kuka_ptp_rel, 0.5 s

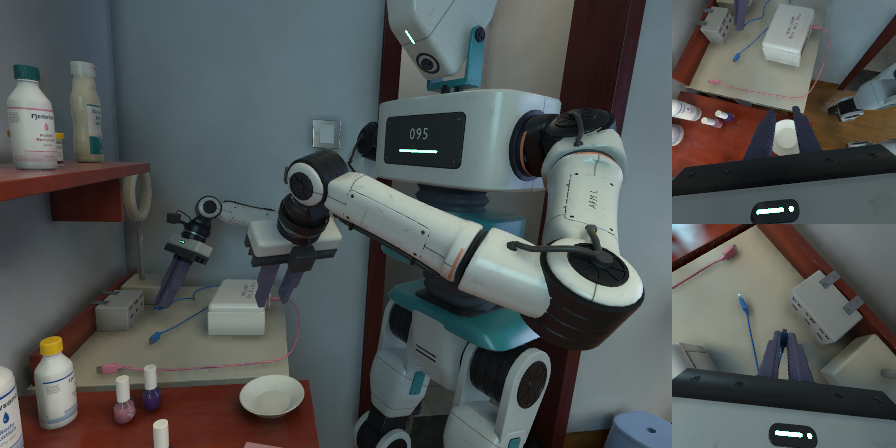R joints 14 34 8 84 47 -76 -30, 546 -432 48, 48 18 -86, 34 -94 0, 12. L joints 57 28 -59 104 -100 78 -27, 430 -26 190, -2 -58 -82, -100 3 0, 30. Torso joints 394. Base. Camera 673 535 436, -54 -82 -19, -84 54 5

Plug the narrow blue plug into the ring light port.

R: PTP_REL {A1 -10.76, A2 -2.37, A3 9.48, A4 11.10, A5 -14.33, A6 -0.12, A7 26.21}
R: GRIP(6.1)
